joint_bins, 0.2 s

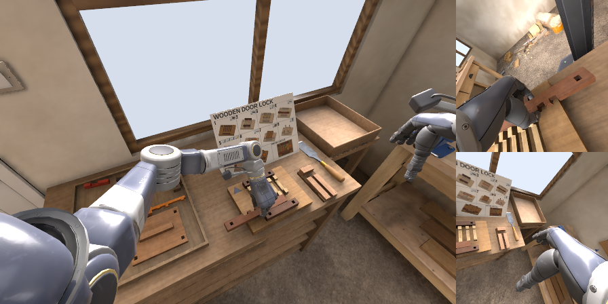R joints 50 85 -56 99 63 -97 37, 530 -240 409, 0 0 -100, 100 0 0, 96, tips 15 -12 123, 21 106 124, 4 106 125, -13 107 122, -28 104 102. L joints 11 66 -95 40 115 -78 -112, 492 42 52, 1 -1 -100, 67 74 0, 15, tips 14 -26 124, 15 -67 125, 6 -45 62, -10 -43 56, -22 -42 51. Torso joints 686. Base. Head 20 45. Camera 112 26 729, 66 24 -71, 34 -94 0

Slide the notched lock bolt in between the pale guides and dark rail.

128 128 128 128 128 128 128 255 128 128 128 128 128 128 128 128 128 128 128 128 128 128 128 127 127 128 126 128 128 127 1 128 128 128 128 128 128 128 128 128 128 128 128 128 128 128 128 128 128 128 128 128
